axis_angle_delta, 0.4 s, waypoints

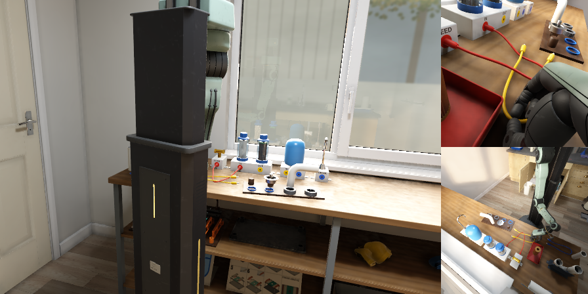R 433 326 -1, 33 15 -93, 42 -91 0, 0, tips 22 44 130, 25 64 132, 8 53 90, -13 48 80. Base. Camera -767 -609 542, 82 53 -23, 55 -84 4

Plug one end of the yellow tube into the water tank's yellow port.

position: -0.2 0.5 0.9; rotation: -0.36 -0.45 0.81 1.2; thumb: 0.4 2.8 -2.0; index: 0.6 -2.6 -2.2; middle: 0.0 0.0 -0.6; ring: 0.0 0.0 -0.7
base: 0.0 0.0 0.0
